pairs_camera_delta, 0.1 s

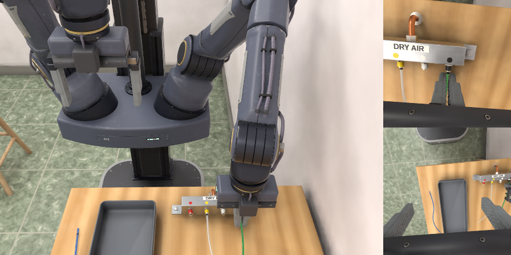R -154 -51 591, 0 75 66, 100 -1 1, 110. L 103 194 722, -1 75 66, 100 -1 2, 3. Camera 646, 0 -75 -66

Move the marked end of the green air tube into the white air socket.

R: position x=+0 y=+0 z=+0 rotation rx=+0.0 ry=+0.0 rz=+0.0 | L: position x=+0 y=+6 z=-7 rotation rx=-0.3 ry=-0.1 rz=+0.0 grip=-3
